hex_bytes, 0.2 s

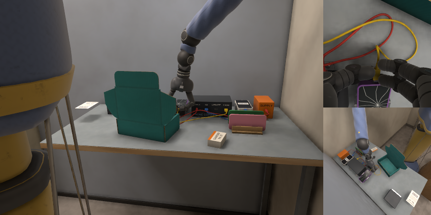R 68 352 1036, -14 98 13, -97 -16 17, 4, tips 0 -15 159, 15 10 160, -15 13 161. Base. Camera 400, -1 31 95, 100 5 0

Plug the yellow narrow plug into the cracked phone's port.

7F77FA80A800800800FFF800800800800800800800800800800800800
